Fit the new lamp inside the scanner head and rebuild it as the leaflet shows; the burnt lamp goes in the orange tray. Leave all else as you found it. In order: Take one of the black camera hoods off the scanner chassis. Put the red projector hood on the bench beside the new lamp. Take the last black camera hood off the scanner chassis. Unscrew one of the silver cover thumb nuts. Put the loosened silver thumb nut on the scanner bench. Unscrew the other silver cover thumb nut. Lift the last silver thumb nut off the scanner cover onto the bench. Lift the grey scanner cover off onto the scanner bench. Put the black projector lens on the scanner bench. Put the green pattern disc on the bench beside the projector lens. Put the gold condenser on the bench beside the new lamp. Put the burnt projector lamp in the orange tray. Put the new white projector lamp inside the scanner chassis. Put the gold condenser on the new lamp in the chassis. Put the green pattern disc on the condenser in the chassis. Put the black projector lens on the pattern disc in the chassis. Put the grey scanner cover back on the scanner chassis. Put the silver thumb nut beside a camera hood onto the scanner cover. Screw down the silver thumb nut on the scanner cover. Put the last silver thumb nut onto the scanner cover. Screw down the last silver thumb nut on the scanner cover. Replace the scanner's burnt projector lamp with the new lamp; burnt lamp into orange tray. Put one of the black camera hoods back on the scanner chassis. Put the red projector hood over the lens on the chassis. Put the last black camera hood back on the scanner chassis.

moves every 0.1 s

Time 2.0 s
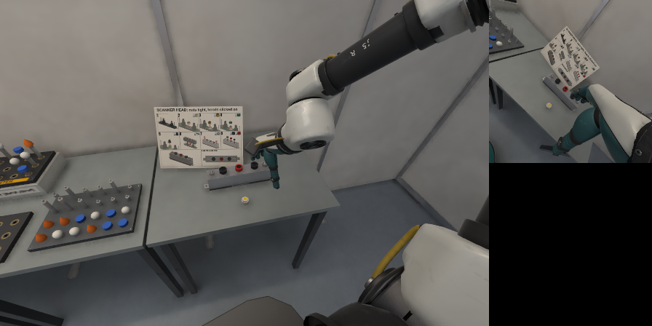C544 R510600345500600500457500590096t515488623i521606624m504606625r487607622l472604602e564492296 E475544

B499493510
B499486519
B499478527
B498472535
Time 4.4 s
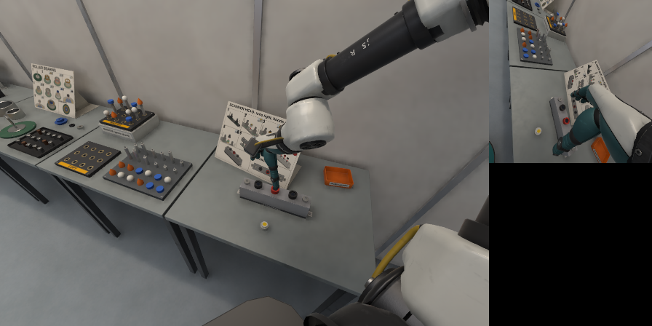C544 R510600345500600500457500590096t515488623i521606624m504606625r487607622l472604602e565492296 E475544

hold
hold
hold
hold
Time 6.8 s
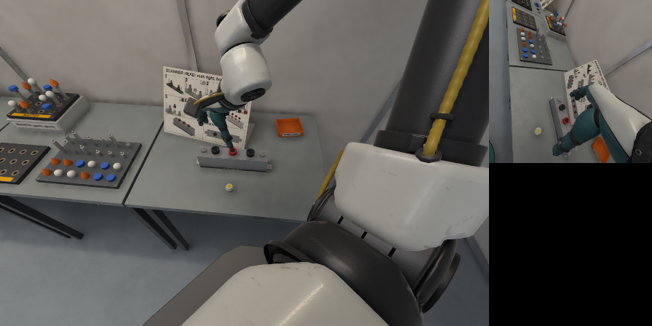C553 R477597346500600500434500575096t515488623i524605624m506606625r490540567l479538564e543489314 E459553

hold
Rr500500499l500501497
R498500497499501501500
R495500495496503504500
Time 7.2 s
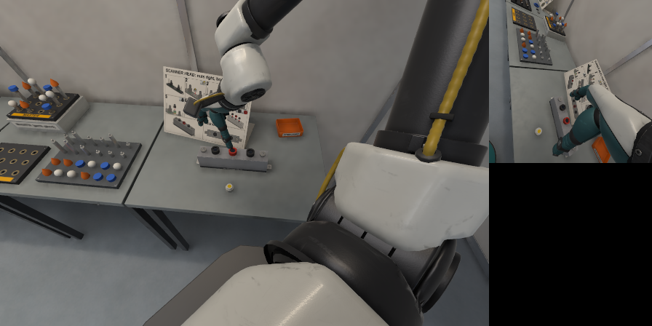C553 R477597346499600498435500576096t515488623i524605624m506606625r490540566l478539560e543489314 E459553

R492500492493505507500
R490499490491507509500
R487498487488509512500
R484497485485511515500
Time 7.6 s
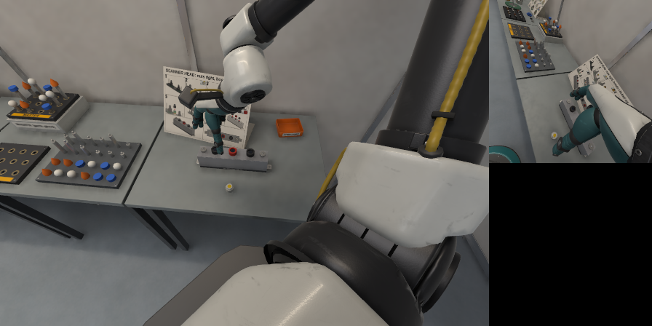C553 R472596341483597484443503582096t515488623i524605624m506606625r490540566l478539560e546491316 E459553

R481495484481514517500
R479492484478516519500
R478488485476518521500
R477484487473519523500
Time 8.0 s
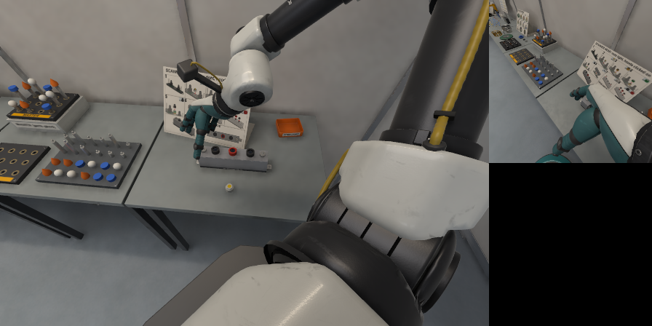C553 R462592334451579463462519591096t515488623i524605624m506606625r490540566l478539560e553498320 E459553

R476479490470521525500
R477475495467523527500
R479471501465524528500
R483467508462525529500
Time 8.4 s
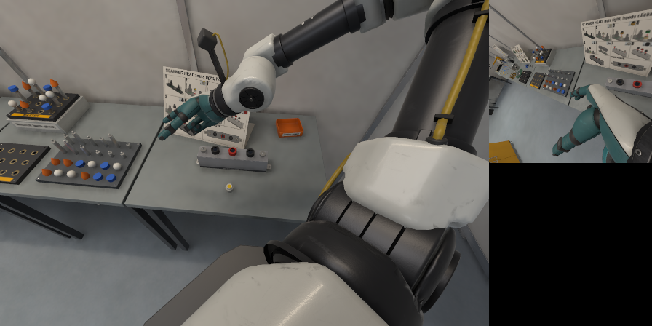C553 R452579334414531459479551583096t515488623i524605624m506606625r490540566l478539560e562509324 E459553

R488465516459526531500
R495466524457527532500e528546505
R503469532455527533500e526545503
R510474538454527533500
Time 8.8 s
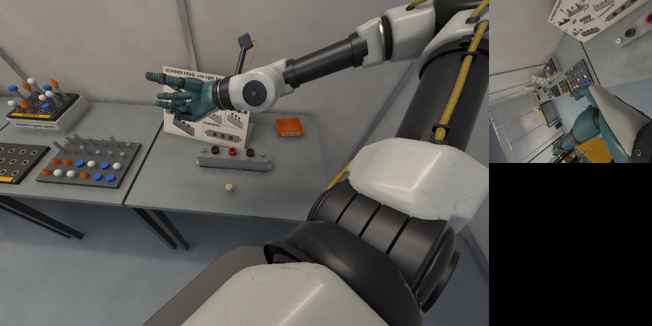C553 R451563347405470497472584547096t515488623i524605624m506606625r490540566l478539560e573526327 E459553

R519480544453527535500
R527490548452527536500
R534501551451528537500
R540512551451528537500
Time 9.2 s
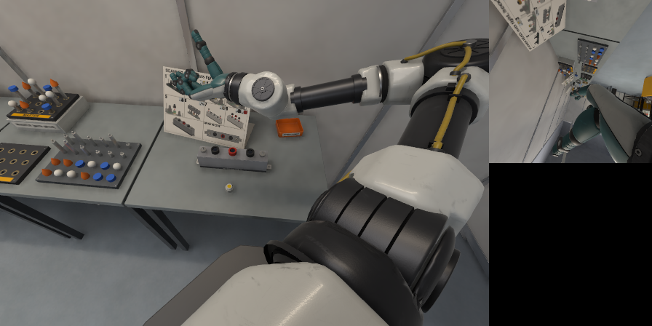C553 R465560371441449562437578503096t515488623i524605624m506606625r490540566l478539560e581547325 E459553

R546522549452530539500
R550531544454531539500
R551540538456532538500
R549547529458532536500
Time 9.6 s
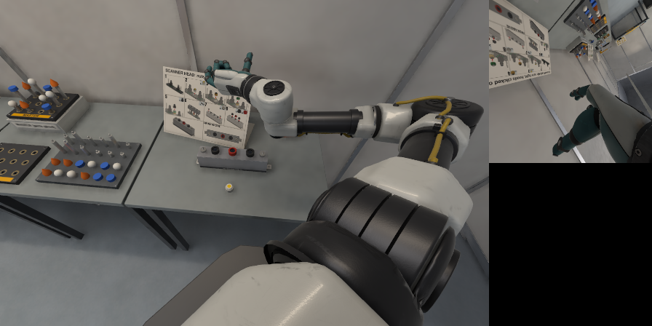C553 R489577391499490599405531502096t515488623i524605624m506606625r490540566l478539560e586568319 E459553

R544550520461531532500e499546483
R536551510463529528500e495545485
R528548503466526524500e491538490
R520543498469523519500
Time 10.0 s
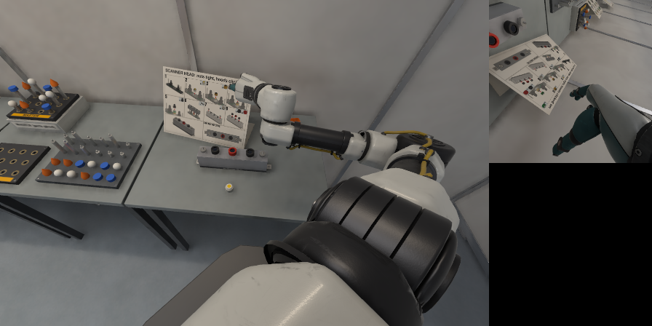C553 R505601394530547583406501533096t515488623i524605624m506606625r490540566l478539560e584585313 E459553

R512537494471520516500
R505531491473517513500
R499526488475513511500
R494522486477511510500
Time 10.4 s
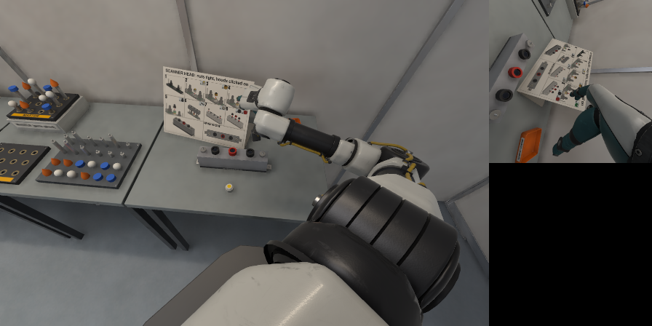C553 R508615388533579551415502553096t515488623i524605624m506606625r490540566l478539560e578595312 E459553

R492520485478509509500
R491518485479508509500
R491516487479509508500
R492514489481510508500
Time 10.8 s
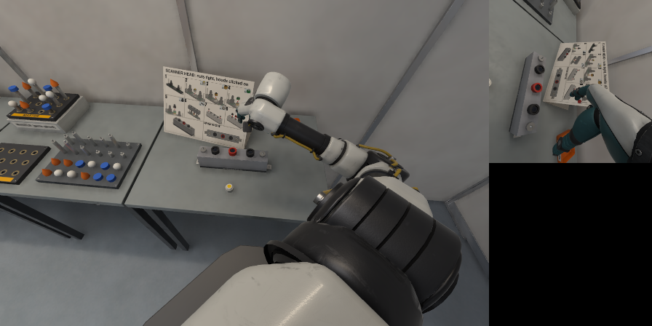C553 R504624382527594519422509562096t515488623i524605624m506606625r490540566l478539560e572601313 E459553

R493513491482511508500
R495511494484512508500
R497509496486512507500
R498507498489511506500
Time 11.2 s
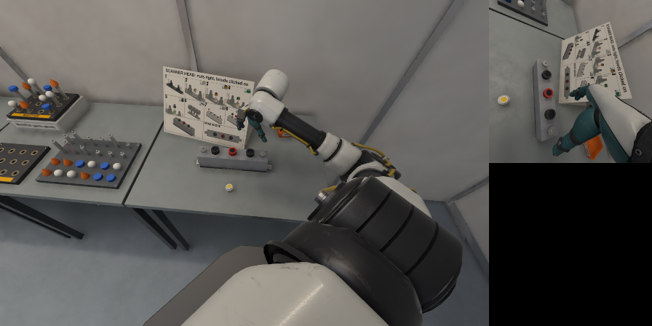C553 R502629378517598494432516572096t515488623i524605624m506606625r490540566l478539560e569602315 E459553

R498505498492508504500
R498503499494506503500
R499501499496504502500
hold
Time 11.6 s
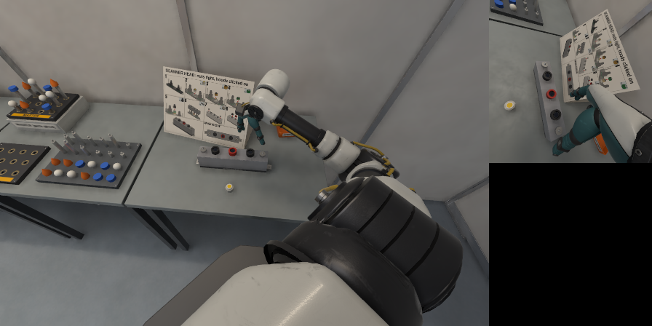C553 R502631378512598484438520576096t515488623i524605624m506606625r490540566l478539560e568602315 E459553

hold
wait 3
R498497499
hold
hold
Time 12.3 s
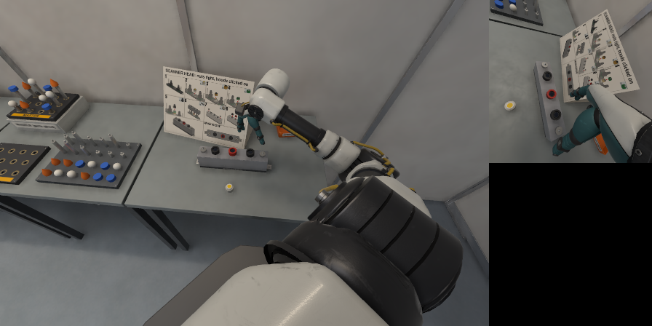C553 R502631378512598485438520576096t515488623i524605624m506606625r490540566l478539560e568601315 E459553

hold
R499506500503515500500t500506501i500491501m500493500
R499513502505530500500t500512501i500485501m500488500
R499517501506536500500t500513501i500487500m500488500
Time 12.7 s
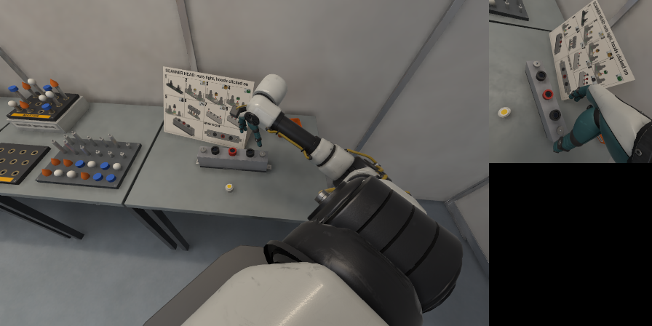C553 R501634378509599486454517587088t515494624i524596626m506599625r490540566l478539560e564608312 E459553

R499516501506537500500t500513500i500489500m500488500
R500516501506538499500t500513500i500488500m500488500
R500516501507538499500t500513500i500488500m500488500
R499516501507538499500t500511500i500495500m500488500
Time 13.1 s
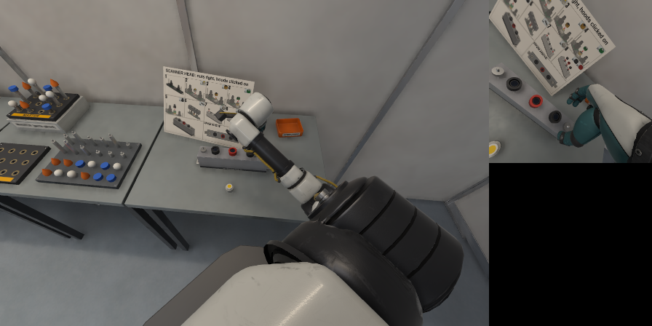C553 R502641379502600491506509599056t515511624i524580625m506584625r490540566l478539560e545623302 E459553

R499517500507537500500t500503500i500496500m500495500
R499518500506535500500t500502500m500496500
R500518500505530499500t500503500m500497500
R499512500503519499500t501519496i499490498m500490497r500500498l501500498
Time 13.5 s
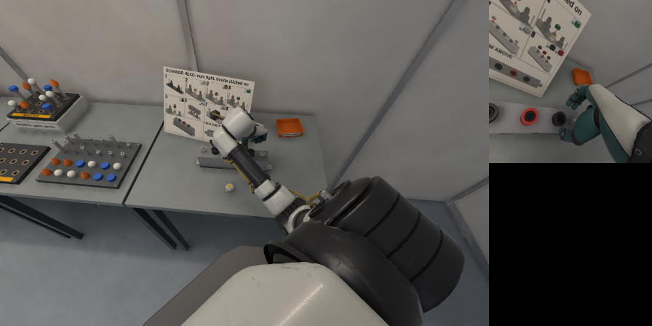C553 R502648380499600499553501585045t515516624i524576625m506576625r490540566l478539560e529629296 E459553

R499505499t500507499i499496499m500496499r500500499l501500499
R500500499t500496501i500502501m500502501r500500501
Rl500500501
R500499499
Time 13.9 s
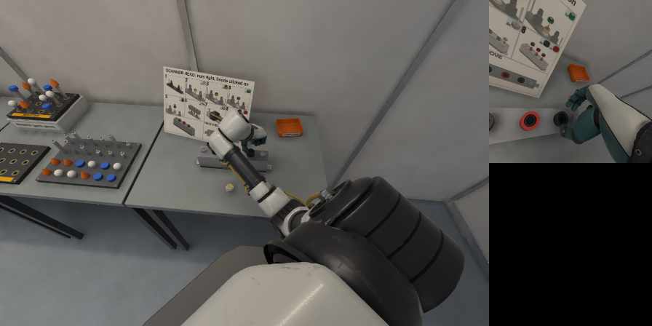C553 R502650380500600500558500581040t515520624i524575626m506575625r490540566l479539559e527629296 E459553

Rt500498500i500501500
Rm500501500
hold
R500500499
R500507499
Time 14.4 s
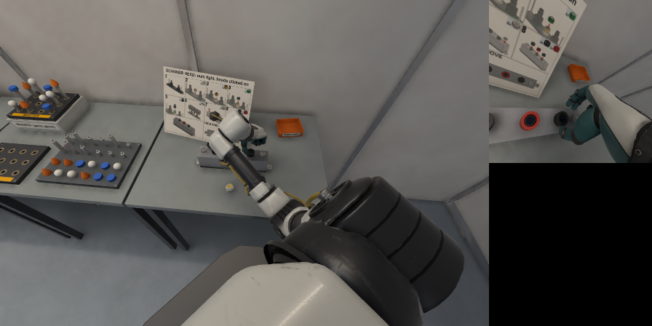C553 R502651381500600500558500581043t515518624i524576626m506576626r490540566l479539560e527629296 E459553

R500514499
R500516499
R500513498
R500508498
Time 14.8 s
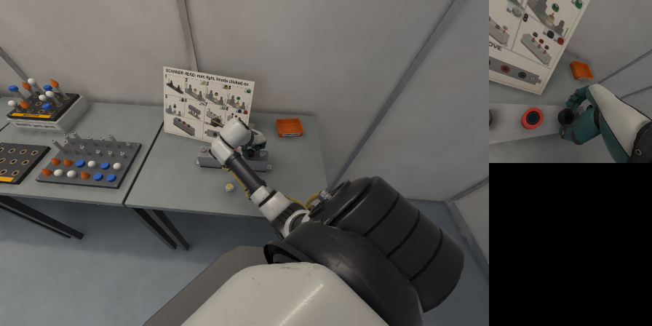C553 R502657380500600500558500581043t515518624i524576626m506576626r490540566l479539560e528630294 E459553

R499503499
hold
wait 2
Rt500505500i500494500m500494500
hold
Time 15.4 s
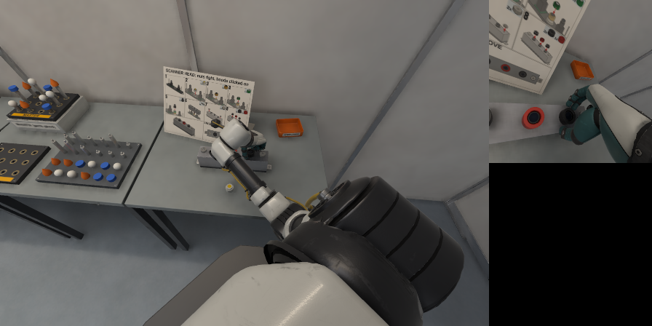C553 R502658380500600500558500581041t515519625i524574626m506575626r490540566l479539560e528630293 E459553

Rt500505500i500494500m500494500
R500499499t500505500i500493500m500494500
Rt500504500i500494500m500494500
Rt500500499i500498499m500499499
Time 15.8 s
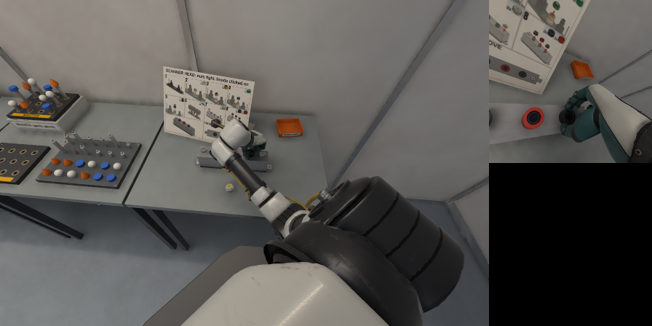C553 R502658381500600500558500581030t515523624i524568626m506568626r490540566l479539560e528630293 E459553

Rt500511498i499494498m500495498r500500498l500500499
Rt502522494i498489497m500490496r500500497l500500497
Rt502529491i498485496m499486495
Rr500500497l501500497
R499494499t502528490i498484495m499486494r500500497
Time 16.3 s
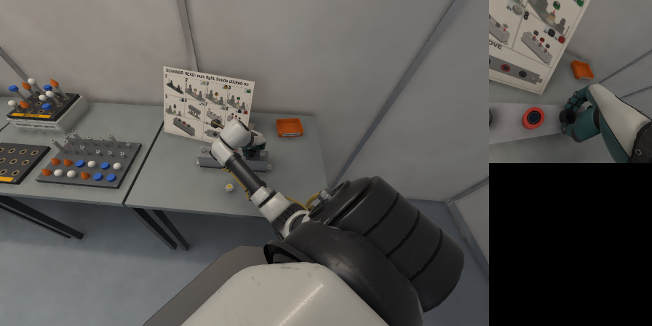C553 R502658380500600500558500581026t515526624i524567626m505567625r490540562l479539556e528630293 E459553

R500487499r500500497l501501498
R502480497r500500497l500500498
R506479494
R516484487i498484495r500501497l500500498
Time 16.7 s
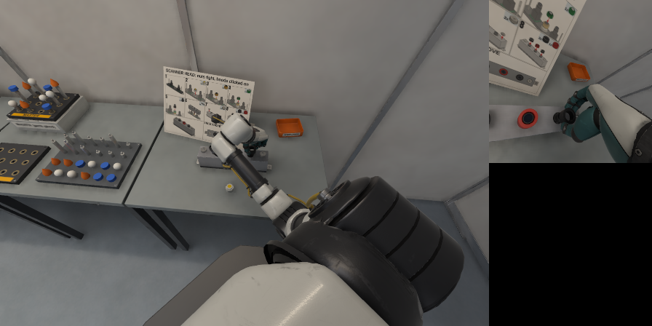C553 R504651379500600500558500581026t515526624i524567626m505567625r491540559l479540554e529630294 E459553

R530491478
R540500471
R545509469r499501499l500501499
R544517469
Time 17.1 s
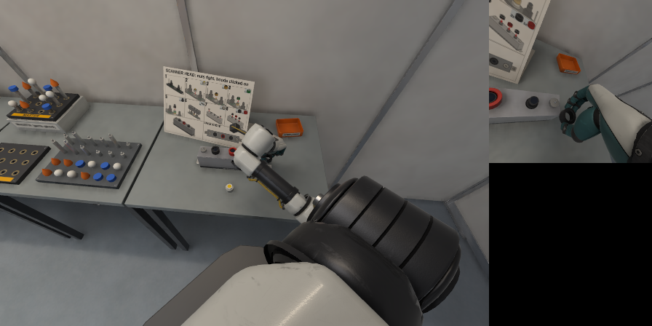C553 R521653368500600500558500581026t515526624i524567626m505567625r490541557l479541552e552628289 E459553

R541524470500499500500
R535531474r500501499l500501499
R529538478
R521542484
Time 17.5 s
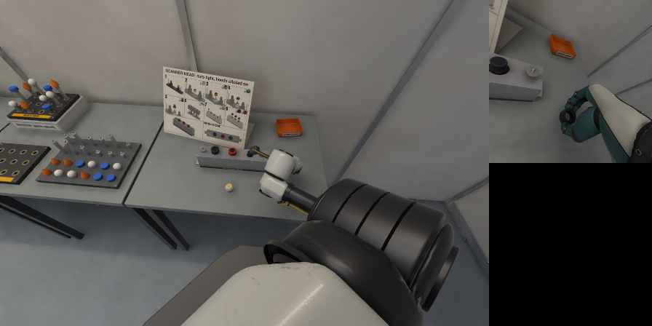C553 R535668357500600500557500582026t515526624i524567626m505567625r490542556l478542551e575618279 E459553

R511539491
R503528496
R499513499
R499503501
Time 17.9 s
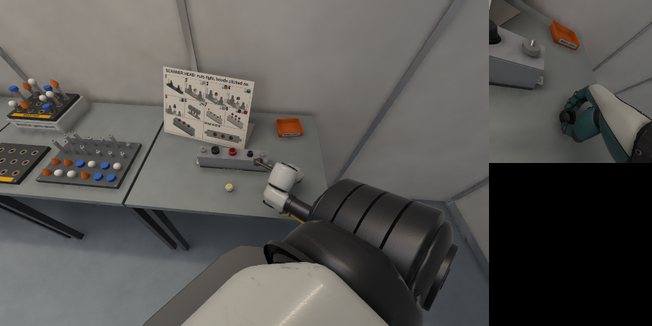C553 R537678356500600500558500582026t515526624i524567626m505567625r490542556l478542551e573620273 E459553

hold
R499499500
hold
hold
Rt501514497i499492498m500493498
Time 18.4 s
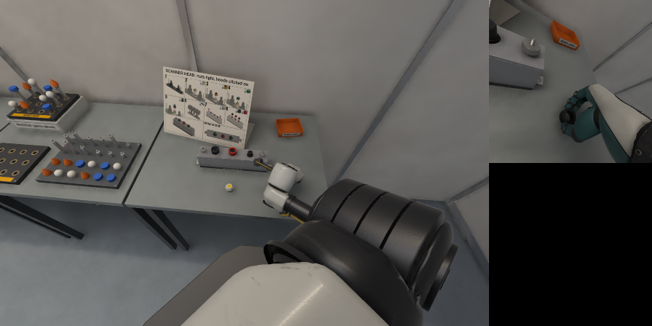C553 R537678356500600500558500582026t515526624i524567626m505567625r490542556l478542551e573621273 E459553

R499499500t501500500i500499500m500499500
Rt500498500i500502500m500502500
Rt500497500i500504500m500504500
Rt500493500i500510500m500509500r500499502l500499501
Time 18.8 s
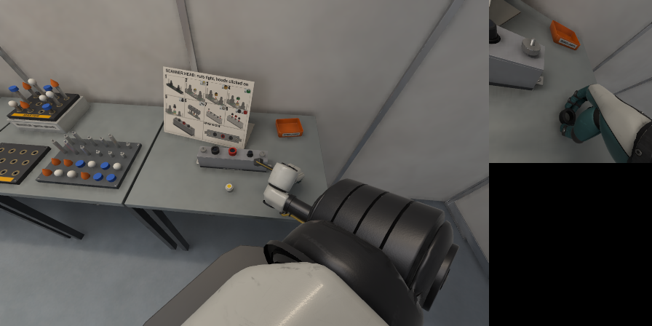C553 R537678356500600500558500582033t515522624i524570626m505570625r490542556l478542551e573620273 E459553

Ri500508500r500497503l500500503
Rt500496500i500504500m501504500r500499506l500499503
Rr500500504l501497504
Rt500501500r500499503l501498504
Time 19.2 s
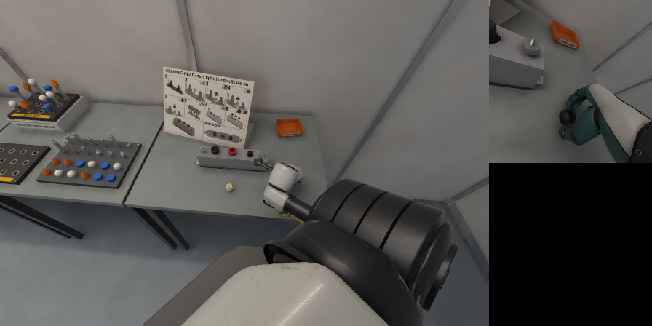C553 R537678356500600500558500582044t515517624i524576626m506576626r490540562l478539556e573621273 E459553

R499498500r500500502l501499503
R497489501500498500500r500500502
R495475502500494500500r500500502l500500502
R487464505500488500500r500500502
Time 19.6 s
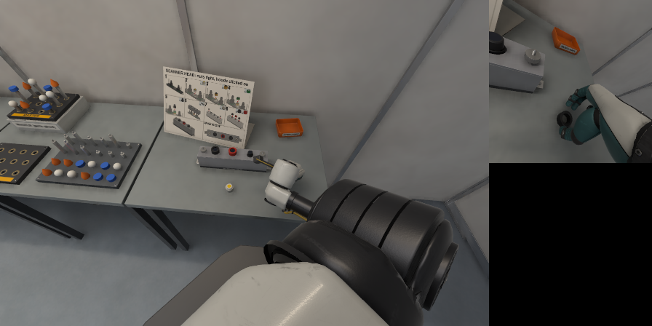C553 R536672357500600500552500585043t515518625i524576626m506576626r490540564l479539559e576618275 E459553

R477460510500482500500
R467462515500478500500
R460467519500475499500r500500501
R456472521500473499500
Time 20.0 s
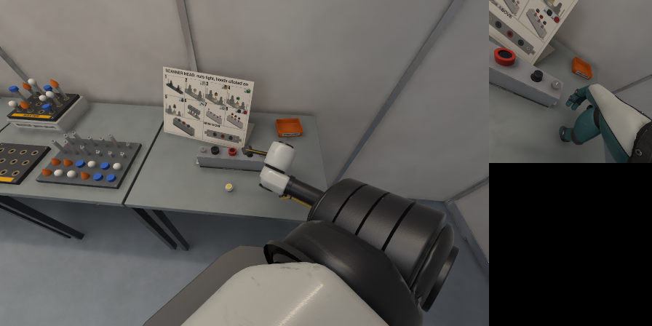C553 R522657363500600500522500598043t515518625i524576626m506576626r490540566l479539559e577615284 E459553

R454477521499473500500
R452482522499473500500
R452486523500473500500
R452490523501473501500
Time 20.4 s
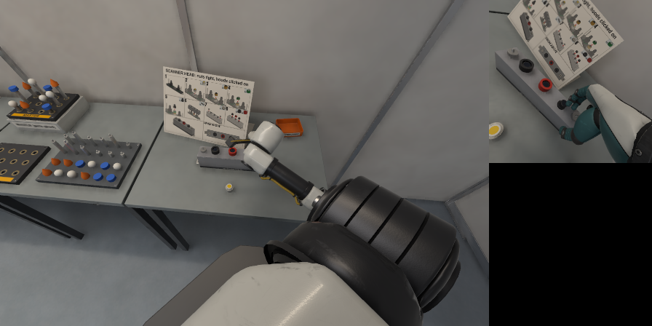C553 R503650373500600500482500598043t515518625i524576626m506576626r490540566l479539559e563622291 E459553

R451495523500475501500
R455502521500478500500
R463509517500482500500
R476515511501488500500
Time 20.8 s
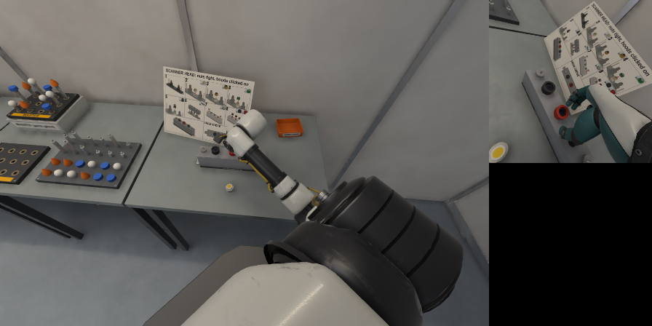C553 R486652381500600499454501589043t515518625i524576626m506576626r490540566l479539559e544626297 E459553

R488518505501493500500
R497516501
R500509499
hold
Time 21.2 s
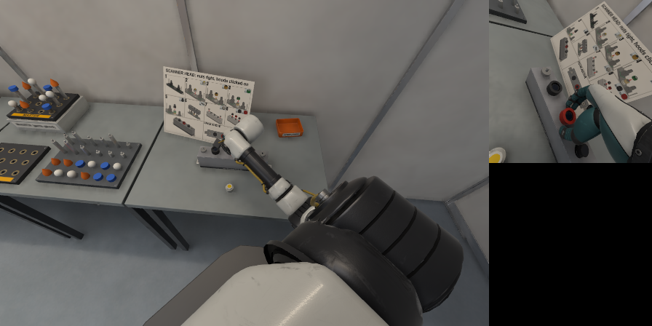C553 R484658382500600500450500587043t515518625i524576626m506576626r490540566l479539559e539628297 E459553

hold
R500499499
hold
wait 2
Rt500505500i500494500m500494500
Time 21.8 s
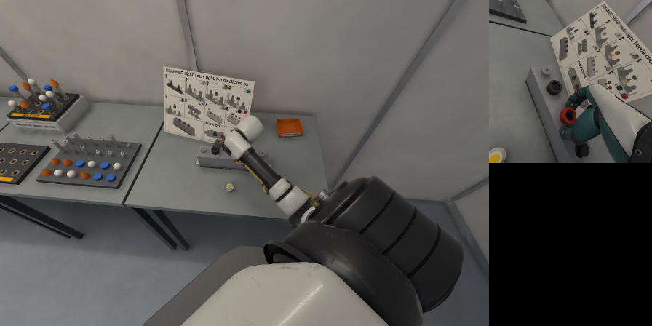C553 R484659382500600500451500587043t515518625i524576626m506576626r490540566l479539559e540628296 E459553

hold
Rt500505500i500493500m500494500
Rt500504500i500493500m500494500
Rt500504500i500493500m500494500
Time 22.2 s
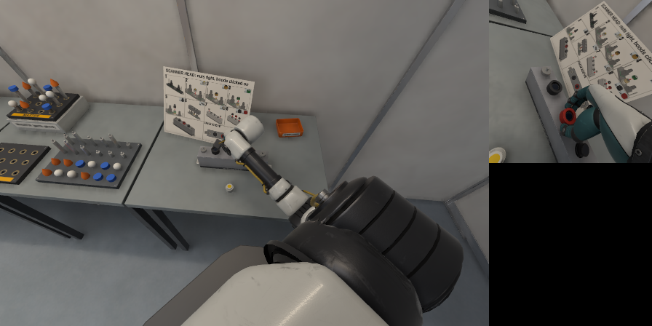C553 R484658382500600500451500587030t515523625i524568626m506568626r490540566l479539559e540628296 E459553

Rt500500499i500498500m500494500
Rt501511498i499494498m500496498r500501499
Rt502522494i498489496m500492496r500500497l501501498
Rt502527492i498487496m499490495
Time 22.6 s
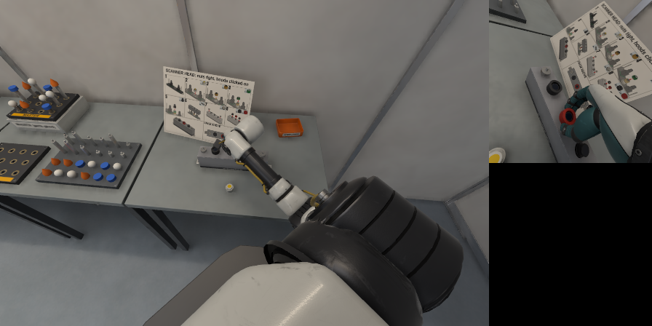C553 R484659382500600500451500587027t515525624i524566626m506566625r490540564l479539558e540628296 E459553

Rt502521494i499489497m499492497r500500497l501500497
R499494499r500500497l500500498
R499488499r500500497l500500498
R498483498500499500500i498488496m500491496r500500497l500500498
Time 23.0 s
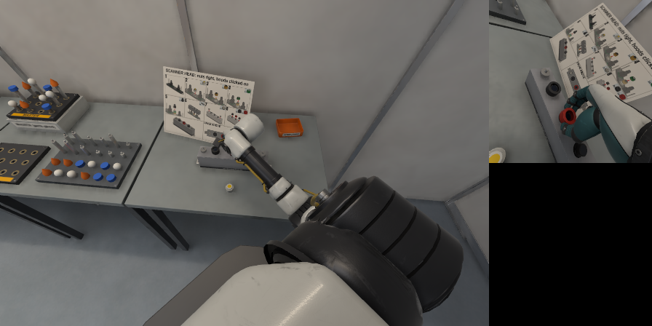C553 R484656382500600500450500587026t515525624i525566626m505566625r490540561l479540555e540627297 E459553

R497482495500497500500t502522494i497487496m500490496r500500497l500501498
R490488487500494500500t502522493l500501498
R481495476500489500500t502523493r500501498l500501498
R473503468500483500500t502524493i498487496l500501498
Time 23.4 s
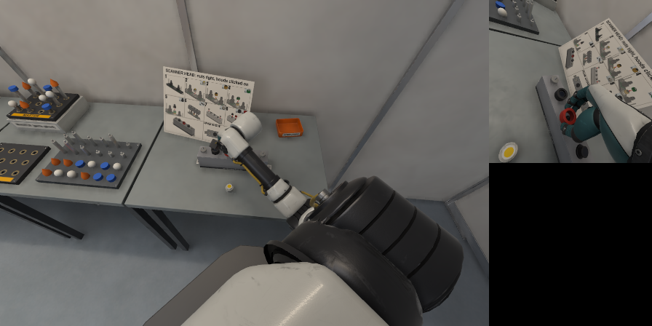C553 R478652375500600500440500580026t515525624i524566626m505566625r491540558l479541552e538628296 E459553

R470510464499479500500m500490496r499501498
R471517464499477500500t502525492i498486496r499501499l500501499
R473524467500477500500t502526491m500489495
R477532472500477500500t502528490i498485495m500488495r500502499
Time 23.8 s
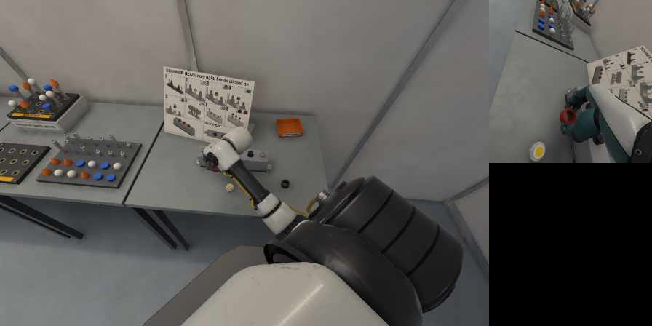C553 R467661361501600500417500556025t515526624i524566626m505566625r490541557l478542551e531632287 E459553

R482539477499478501500t502527491
R488539485500482501500
R494534492500487500500
R497522497500493500500
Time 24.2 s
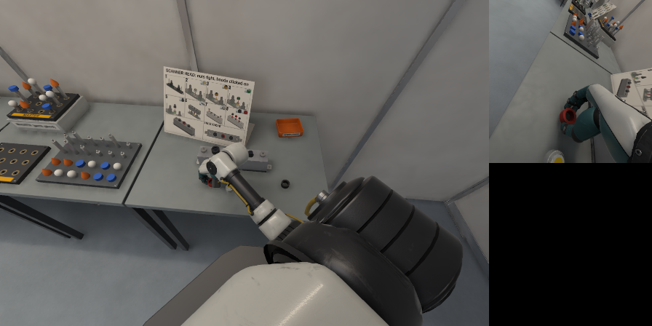C553 R463677356501600500407501535025t515526624i525566626m505566625r490543556l478542551e528633283 E459553

R499510499
hold
hold
R500500499500500500500
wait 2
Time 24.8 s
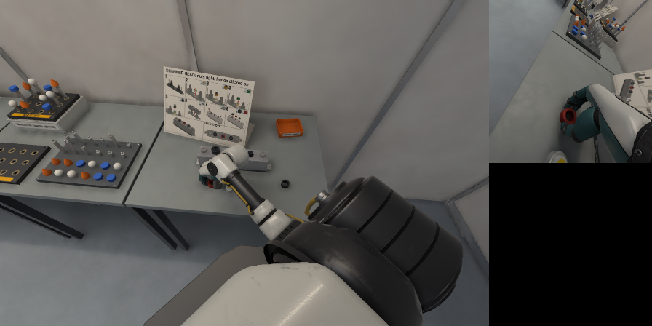C553 R462678356500600500406500535025t515526624i525566625m505566625r490543556l478542551e528633283 E459553

Rt501514497i498492498m500494498
Rt500499500i500499500m500499500
Rt500498500i500502500m500502500
Rt500497500i500505500m500504500
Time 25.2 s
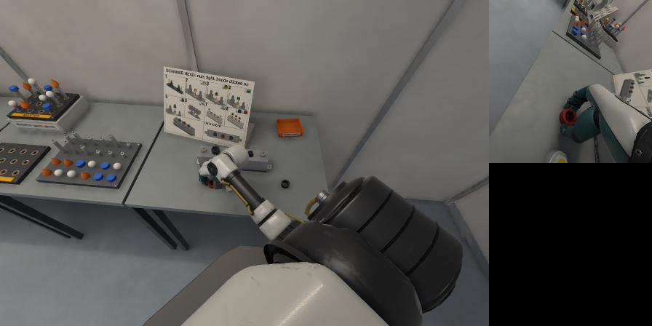C553 R462678356500600500406500535029t515522624i525567625m505567625r490543556l478542551e528633283 E459553

Rt500493500i500511500m500510500r500499502l500499501
Ri499511500r500497503l501498505
Rt500493500i499510500m501505500r500498506l500499503
Rm501502500r500499504l501498503
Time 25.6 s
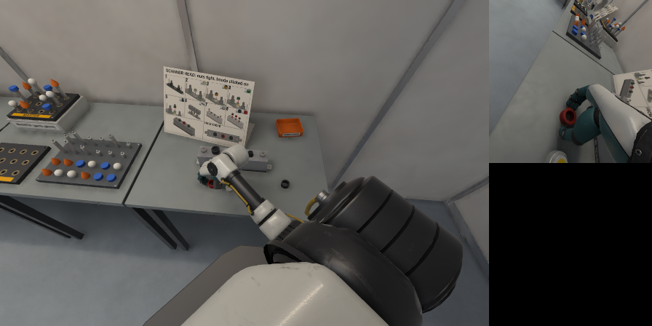C553 R463678356500600500406500535046t515516624i524578625m506575625r490540561l478540555e528633283 E459553

Rl501498503
Rt500501500r500500502
R499491500500502500500t500506500i500499500m500499500r500500504l500500503
R499476500500507500500t501516498i500493500m500494499r500500502l500501501
